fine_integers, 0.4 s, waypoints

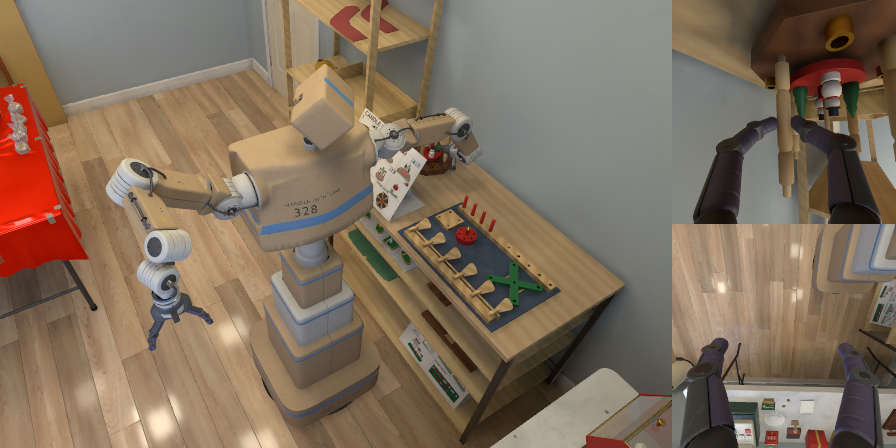R 288 -520 347, 0 0 -100, 0 100 0, 126, tips 0 -74 146, 0 74 147. L -200 805 119, -74 43 -52, -50 -87 0, 13, tips 0 15 146, 0 -14 146. Base. Camera 1035 -532 1417, -59 36 -72, 51 86 2
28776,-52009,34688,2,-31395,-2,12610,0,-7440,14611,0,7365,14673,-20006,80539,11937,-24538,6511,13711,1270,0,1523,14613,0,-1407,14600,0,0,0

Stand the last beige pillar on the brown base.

28787,-51988,34695,1,-31400,-9,12610,0,-7436,14613,0,7360,14675,-19950,80488,10998,-24549,6516,13699,50,0,807,14367,0,-407,14197,-15,-7,0
